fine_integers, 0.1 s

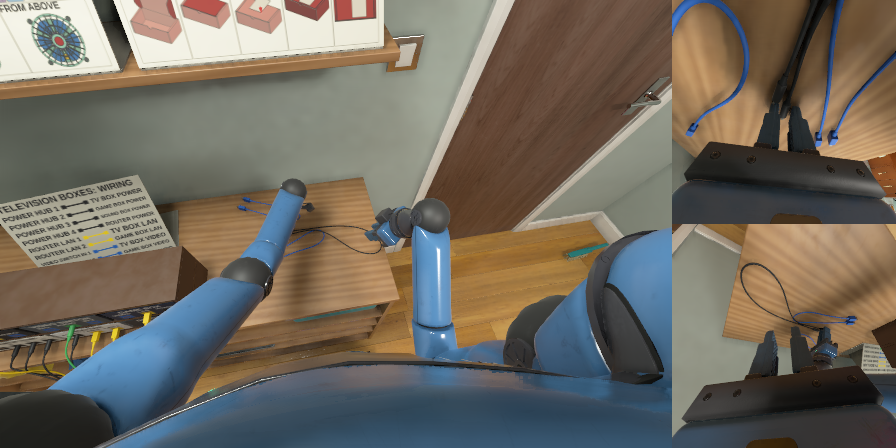R 450 -178 183, 40 32 -86, -64 77 -1, 22. L 583 112 18, -6 39 -92, -99 -15 0, 16. Base. Camera 98 -11 833, 52 -9 -85, -17 -99 0
45041,-17799,18339,-9001,24656,2309,2164,58330,11194,1757,-21603,18560,4452,1642,0,0,0

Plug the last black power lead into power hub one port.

45040,-17809,18335,-9000,24656,2314,2164,58410,10370,1725,-21620,18569,4440,1632,3,-7,-2
